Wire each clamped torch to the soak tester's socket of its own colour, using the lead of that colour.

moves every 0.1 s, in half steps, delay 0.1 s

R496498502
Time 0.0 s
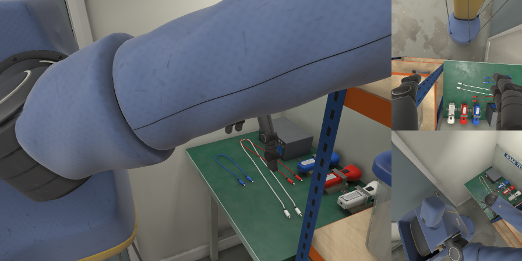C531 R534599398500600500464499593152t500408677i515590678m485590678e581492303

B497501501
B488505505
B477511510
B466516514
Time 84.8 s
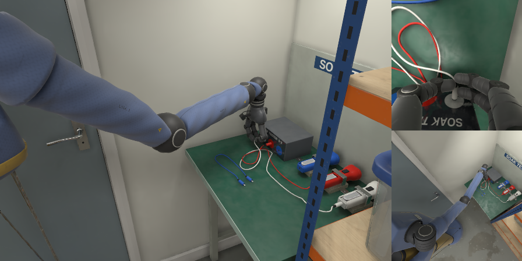C531 R565682530503600501464500593000t500486660i515504661m485511661e476609432

R511494505i500495497
R513494505t500507496m500494497
R514494503
R512494503t500508496i500494497m500493497
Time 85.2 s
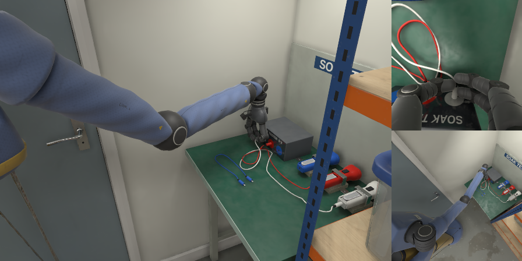C531 R567682531504600501464500593000t500486659i515504661m485511661e477608432

R513494505t500508495i500494496
R517494507
R519494508t500509495i500494496m500492496
R498498499500500500500
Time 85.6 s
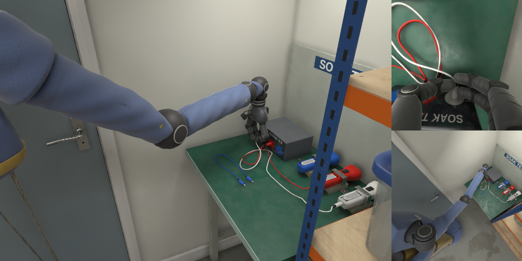C531 R567682531503600501464501593000t500486659i515503660m485511660e478607433

R498498499
R500498500t500511494i500493496m500491496
hold
hold
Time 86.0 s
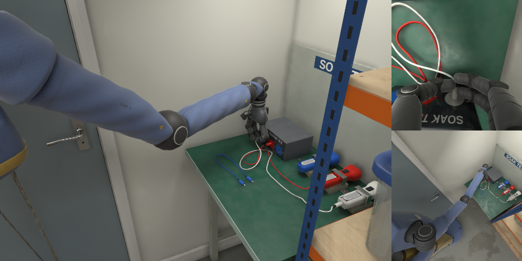C531 R567682531504600501464501593000t500487659i515503660m485511660e477608432

Rt500512493i500492495m500490495
hold
R500494500t500513492i500491494
R496494498
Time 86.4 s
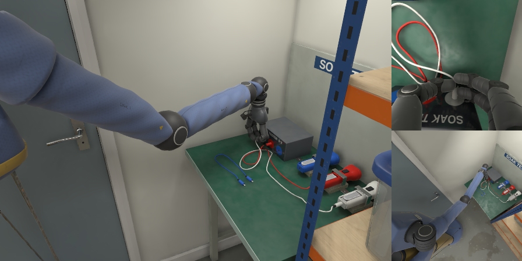C531 R567682531504600501464501593000t500487659i515503660m485511660e477608432

Ri500490494m500489494
Rt500514492
Rt500514491i500489493m500488494
Rt500513492i500490494m500489494
Rt500511493i500492495m500491495
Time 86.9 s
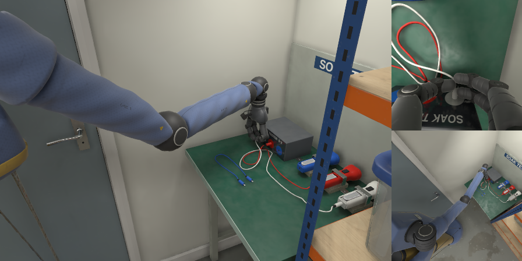C531 R567682531503600501464501593000t500487659i515503660m485511660e477608432

hold
R494496498
hold
R494496498m500490495
Rt500514491i500490493m500488494
Rt500516490i500488492m500487493
Rt500517488i500487491m500485492
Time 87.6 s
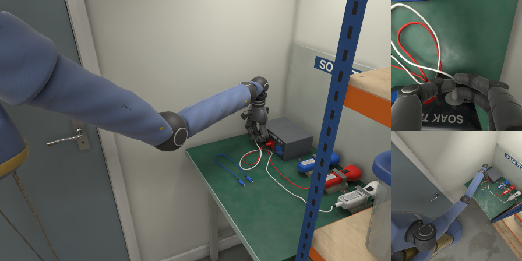C531 R567682530503600501464501593000t500487659i515503660m485511660e477609432

R496496498t500518487i500486490m500484491
hold
hold
hold
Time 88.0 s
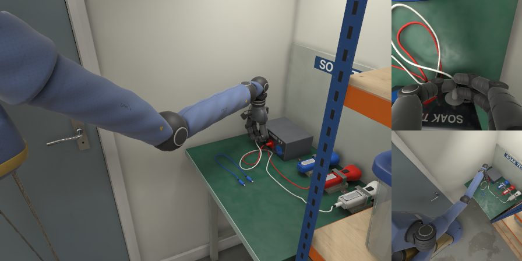C531 R566682530503600501464501593000t500487659i515503660m485511660e477608432

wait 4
Ri500486491
Rt500513490i500492493m500489493
Rt500503496i500504497m500498497
Rt500495500i500513500m500506500
Rt500493500i500514500m500507500
Rt500493501i500512502m500507501
Rt500496500i500505501m500503501
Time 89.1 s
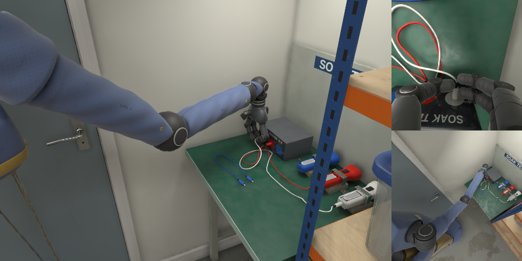C531 R566682530503600501464501593008t500484659i515513659m485515660e477609432

Rt500499499m500501500
R496494498t500498500i500502500m500502500
R490476492503504499500t500498500
R482454482508508497500i500502500
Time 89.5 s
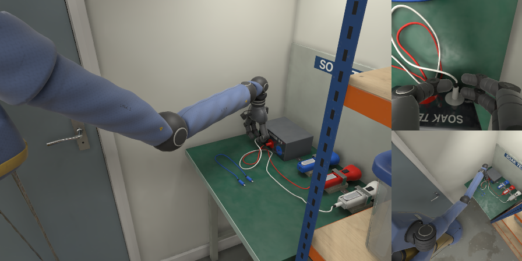C531 R566681530503600501464500593017t500479658i515519660m485519660e477609432

R476448464517522496500
R472452448526538495500
R472464437532548496500
R472478435536552497500
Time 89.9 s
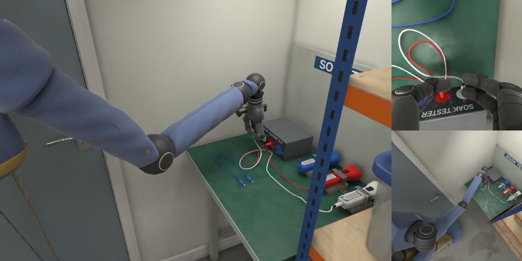C531 R561671522508599515483487598019t500478658i515520660m485520660e466622422

R476492432536554502500
R477498430535556505500
R477500428529558509500
R477502424521560517500
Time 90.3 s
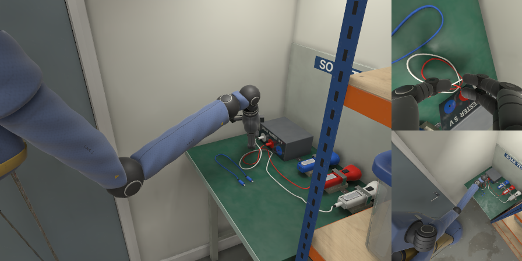C531 R557670508516592535523462590020t500478658i515520660m485520660e444636414

R478502426511558522500
R477504428500558526500
R478506431490558530500
R481506436481556531500
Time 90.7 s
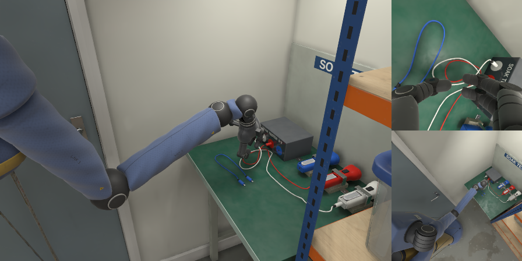C531 R552671492516593534564464568020t500478658i515520660m485520660e434641408

R483510441475554529500
R482518439472554527500
R483526446473550524500e600478439
R486536455475542518500
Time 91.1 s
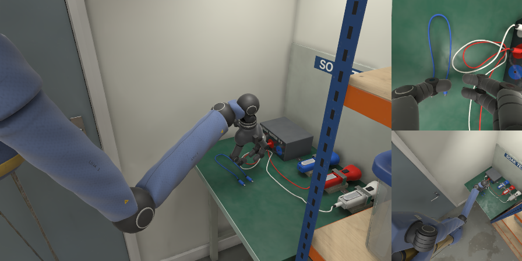C531 R549675479507599512591489540020t500478658i515520660m485520660e454642388

R489540469482530512500
R492536484491516507500
R497522492
R497508497499502502500
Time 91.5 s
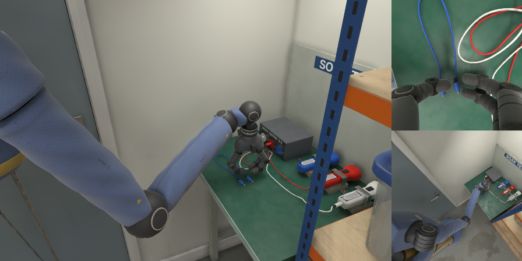C531 R547684473500600500597500523020t500478658i515520660m485520660e464640382

hold
R498496499
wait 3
R500496500
hold
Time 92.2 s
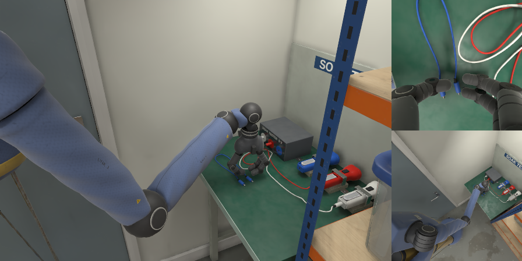C531 R547684473500600500597500523020t500478658i515520660m485520660e463640382

hold
hold
R497500501500502500500
R497504501500508500500
R498506499499508497500
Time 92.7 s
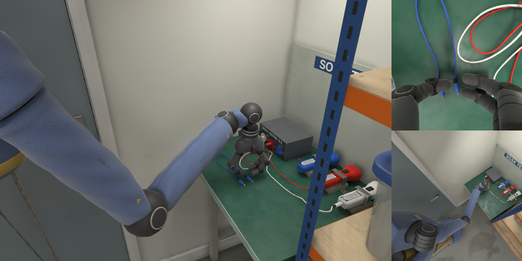C531 R547684473500600500597500523020t500478658i515520660m485520660e463640382

R496508498
R496508498500502500500
R498506499
R498504499
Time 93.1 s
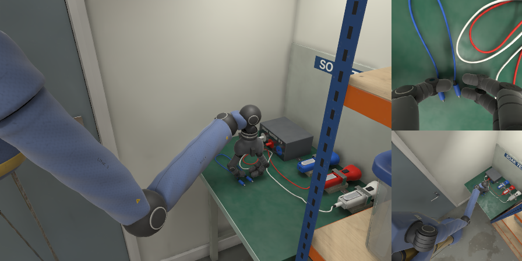C531 R547687473500600500598500518020t500478658i515520660m485520660e463640383

R497506501
R497506501
R496506500
R496506498
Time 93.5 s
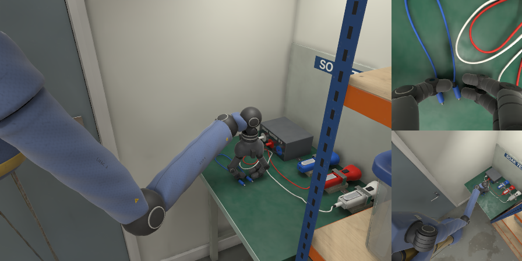C531 R547689473500600500598500518020t500478658i515520660m485520660e462640384

R498506499
R498496499
Ri500501500
hold
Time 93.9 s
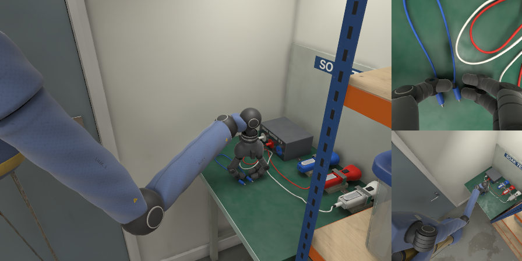C531 R547689473500600500598500518020t500478658i515520660m485520660e461640384

hold
R496496498
hold
Rt500505500i500495500m500495500
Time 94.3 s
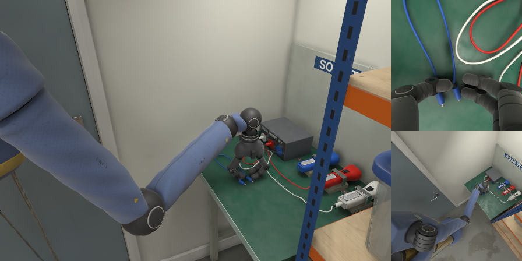C531 R547689473500600500598500518020t500478658i515521660m485520660e461640384

hold
R498498499m500495500
Rt500503500i500495500m500495500
Rt500503500i500495500m500495500
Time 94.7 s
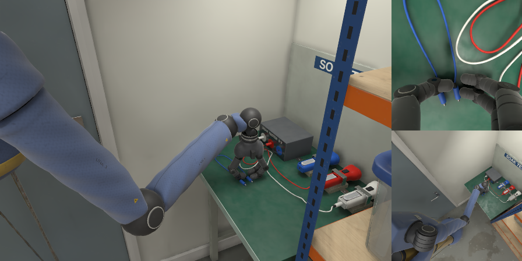C531 R547689473500600500598500518012t500482658i515516660m485516660e461640384

Rt500500501i500495500m500499500
Rt500498500i500495500m500501500
Ri500495500
Ri500495500
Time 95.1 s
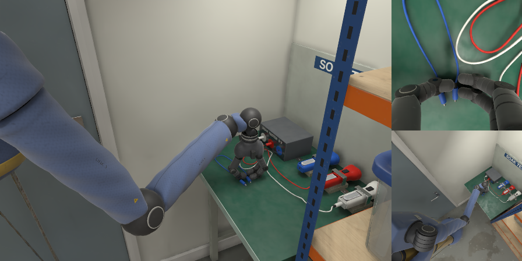C531 R547689473500600500598500518006t500483659i515511660m485514660e461640384

Ri500495500
Ri500495500
Rt500503499i500499499m500498499
Rt500505499i500499499m500497499
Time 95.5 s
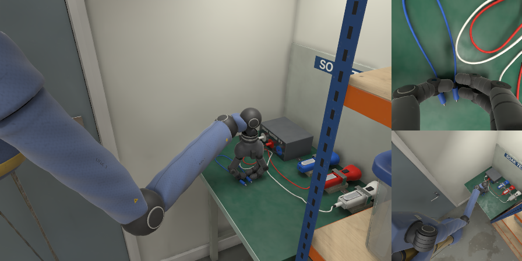C531 R547689473500600500598500518006t500482658i515506660m485514660e461640384

hold
Rt500504499i500498499m500497499
Rt500504499i500497499m500496499
Rt500505498i500497498
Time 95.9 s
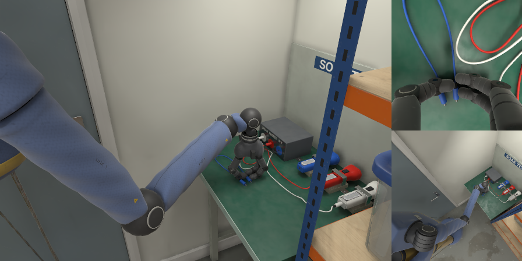C531 R547689473500600500598500518003t500484658i515506660m485513660e461640384

Ri500496498m500496498
Rt500505497i500495498m500495498
Rt500506497
Ri500495497m500494498
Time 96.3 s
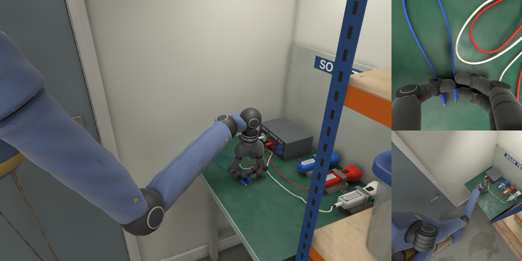C531 R547689473500600500598500518001t500485658i515505660m485512660e461640384

Rt500507497i500494497
Rm500494497
R498484499501498498500t500508496i500493497m500493497
R497466501501496498500i500493496
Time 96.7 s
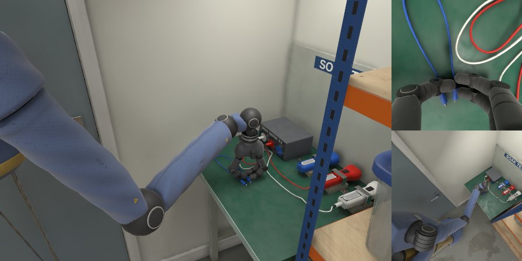C531 R547689473500600500598500518000t500486658i515505660m485512660e461640384

R502444505505488493500t500507497i500494497m500494497
R508430512510474487500t500504498i500496498m500496498
R512436518515460478500t500503499i500497499m500497499
R516456524516450470500
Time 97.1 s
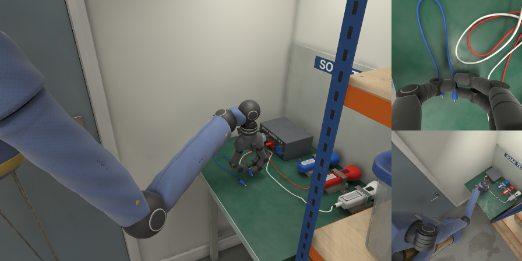C531 R548679475505600504596494528000t500486658i515505660m485512660e462640381

R517476526514444467500
R520486530511442463500m500496498
R522492531504440465500
R524496531496440468500
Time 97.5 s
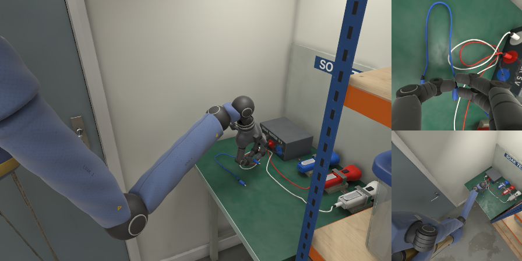C531 R553673481523595520573470561000t500486659i515505661m485512661e447645385

R527496535488438476500
R528496537481438484500
R529498535474438494500
R529498535469440502500
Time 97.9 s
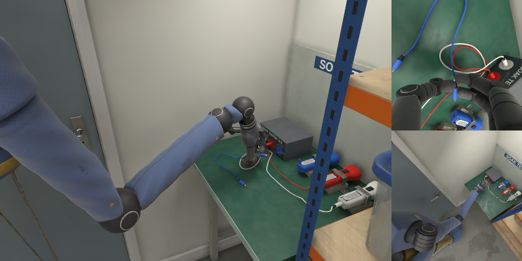C531 R559673488528593524532467589000t500486659i515505661m485512661e446644391

R527500535468442511500
R529506535467444517500
R530516534473450519500
R530526527479458515500
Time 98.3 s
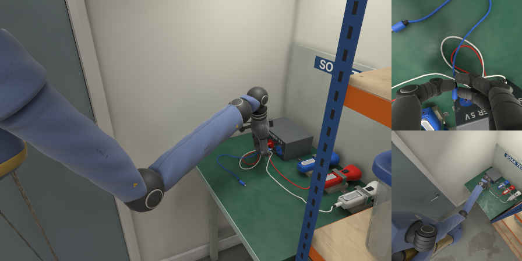C531 R566674496514599510491491599000t500486659i515505661m485511660e462634402

R525530519487472510500
R517526511496488505500
R507514505
hold
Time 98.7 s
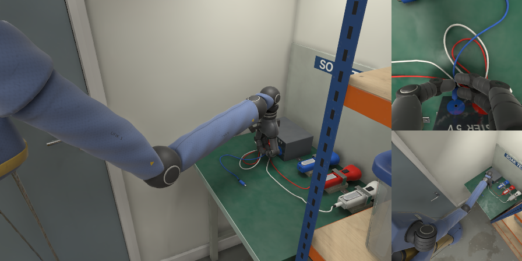C531 R572681500503600501470500595000t500486659i515505661m485511660e472625412

hold
hold
hold
R502496501500496500500
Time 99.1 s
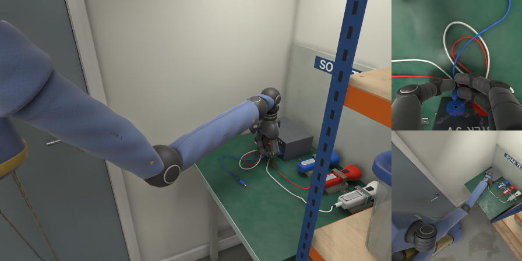C531 R572682501504600502470500595000t500486659i515505661m485511660e472625412

R506496502500492500500
R509494506501492498500
R509494506501494498500
R507494503
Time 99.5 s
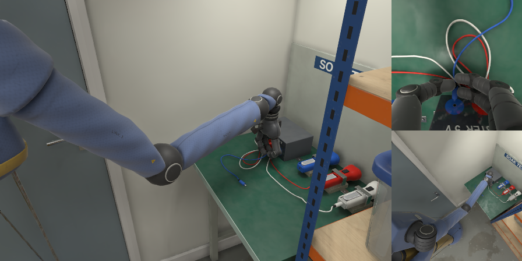C531 R573682501504600502466500594000t500486659i515505661m485511660e473624412

R507494503
R506496502
R504496502
R504496502
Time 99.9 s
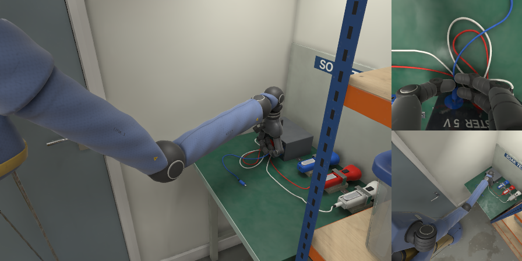C531 R575682502504600502465500594000t500486659i515505661m485511660e475622413

R506494502
R507494503
R509494504
R511494505
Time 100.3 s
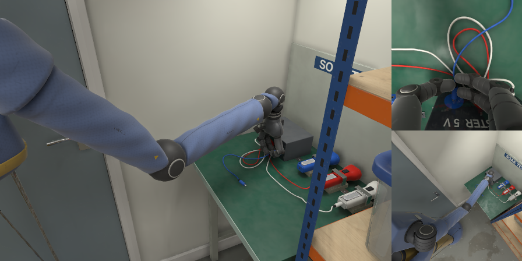C531 R576682503504600502465500594000t500485659i515505661m485511660e476621414

R511492505
R512492503t500504498
R514494503
R515494506
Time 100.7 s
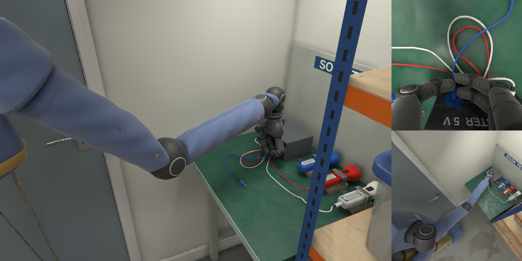C531 R577682503504600502465500594000t500485659i515505661m485511660e476620415

R515494506
R515494506
R517494507
R519494508
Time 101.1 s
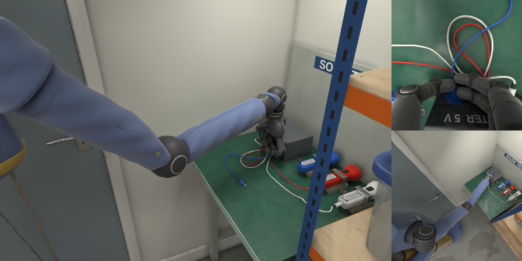C531 R578682503504600502465500594000t500485659i515504661m485511660e478619415

R520496508
R498498499500500500500
hold
hold
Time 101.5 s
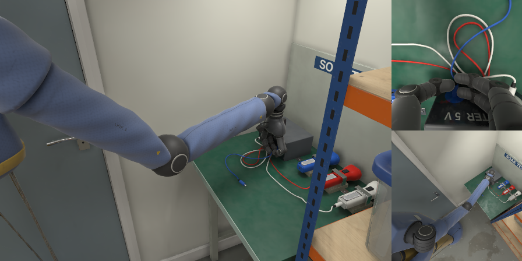C531 R578682503504600502465500594001t500485659i515505661m485511660e478619415

hold
hold
hold
R499494502t500506498i500496497m500496499
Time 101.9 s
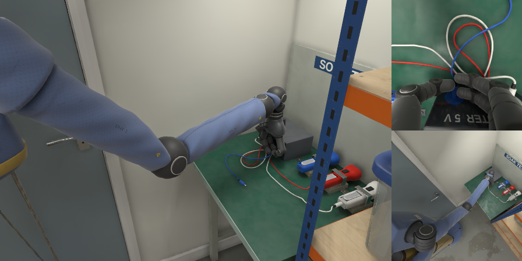C531 R578682503504600502465500594000t500485659i515505661m485511660e477620415

R497494501
Rt500507497i500495497
Ri500495496m500495498
Rt500507496
Rt500508496i500494496
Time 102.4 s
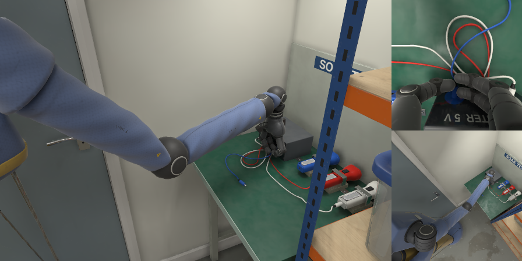C531 R578682503504600502465500594000t500485659i515504661m485511660e477620415

hold
R498496499t500509495m500494497
R496496498i500493495
Rt500509495m500493497
Rt500510494i500492495
Rm500492496
Rt500511494
Ri500492495
Rt500507495i500497496m500496497
Rt500500498i500506498m500502499
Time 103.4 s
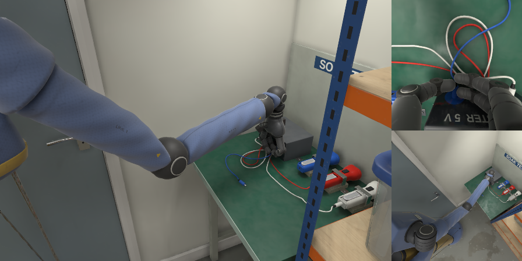C531 R578682503504600502465500594000t500486659i515504661m485511660e477620415

Rt500496499i500513499m500506500
Rt500495500i500513500m500507501
Rt500495501m500506501
Rm500503501
